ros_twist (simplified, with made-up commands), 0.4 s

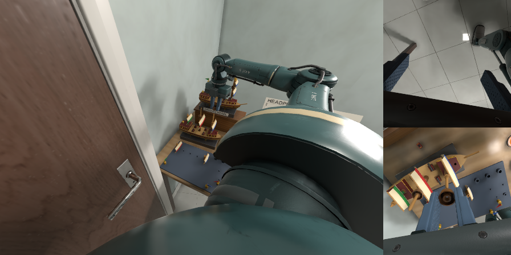R 361 -563 269, 0 0 -100, -100 -4 0, 22. L 76 426 76, -1 1 -100, -1 -100 -1, 110. Base. Head -49 41. Camera 85 -63 623, 49 -57 -66, -75 -66 0

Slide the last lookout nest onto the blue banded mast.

right_twist: {linear: {x: 0.001, y: 0.001, z: -0.019}, angular: {x: 0.00, y: 0.00, z: 0.00}}
right_gripper: {position: 0.018}
left_twist: {linear: {x: 0.000, y: 0.000, z: 0.000}, angular: {x: 0.00, y: 0.00, z: 0.00}}
left_gripper: {position: 0.110}
cmd_vel: {linear: {x: 0.000, y: 0.000}, angular: {z: 0.000}}
head: {pan: 0.00, tilt: 0.00}
